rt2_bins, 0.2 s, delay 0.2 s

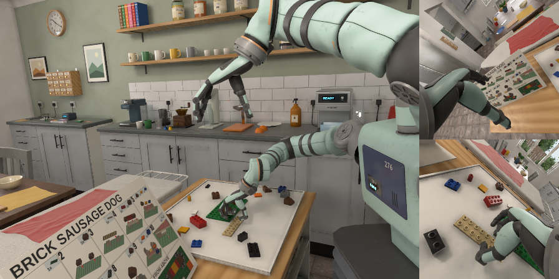R 464 -239 882, -1 17 -98, 90 -42 -8, 26, tips 13 13 90, 13 66 91, 5 36 63. L 486 107 1300, 0 0 -100, -100 0 0, 81, tips 13 10 103, 18 -89 104, 3 -90 105. Base. Camera 494 699 1385, 4 -97 -22, -100 -3 -6

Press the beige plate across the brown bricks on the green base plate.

0 128 128 120 128 128 128 186 129 129 128 129 125 129 128 128 128 128 128 128 128 128 128 0 128 128 128 128 128 128 128 128 128 128 128 128
